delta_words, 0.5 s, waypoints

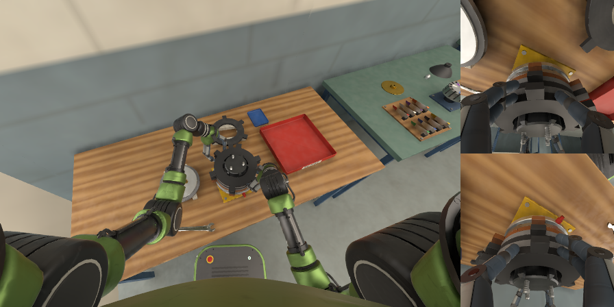R 108 766 335, -30 93 23, -51 5 -86, 58, tips 0 -37 145, 12 37 147, -12 39 146. L -56 766 467, 29 93 -24, 73 -6 68, 57, tips 0 37 145, 12 -36 146, -12 -38 146. Base. Camera 1718, 0 85 52, 100 0 0

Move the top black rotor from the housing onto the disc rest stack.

R left 7 up 34 away 7 tipaway 1 tipleft 1 close 1t500499500i500500500m500497501 L right 9 up 30 near 7 tipnear 1 open 2t500503501i500500500m500502501 B500500500
